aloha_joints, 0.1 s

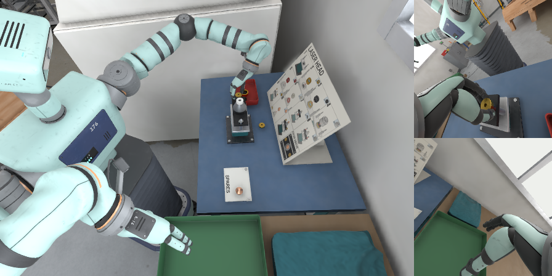R joints 118 71 -77 117 -125 99 -136, 481 -138 351, 0 0 -100, 100 0 0, 81, tips 13 -10 103, 18 89 104, 3 90 105. L joints 79 92 -85 73 -80 115 20, 420 473 157, 1 0 -100, 43 90 0, 21, tips 13 -22 104, 19 -55 105, 4 -56 104. Torso joints 224. Base. Camera 636 -160 801, -32 48 -82, 91 41 -11
[1.379, 1.600, -1.490, 1.282, -1.390, 2.013, 0.349, 0.26, 0.013, -0.022, 0.104, 0.019, -0.055, 0.105, 0.004, -0.056, 0.104, 2.066, 1.234, -1.349, 2.043, -2.189, 1.727, -2.375, 1.00, 0.013, -0.010, 0.103, 0.018, 0.089, 0.104, 0.003, 0.090, 0.105, 0.224, 0.000, 0.000, 0.000]

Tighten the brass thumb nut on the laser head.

[1.515, 1.489, -1.632, 1.238, -1.698, 2.287, -0.176, 0.07, 0.014, -0.038, 0.099, 0.017, -0.043, 0.102, 0.004, -0.052, 0.103, 2.059, 1.235, -1.350, 2.047, -2.191, 1.722, -2.370, 1.00, 0.013, -0.010, 0.103, 0.018, 0.089, 0.104, 0.003, 0.090, 0.105, 0.226, 0.000, 0.000, 0.000]
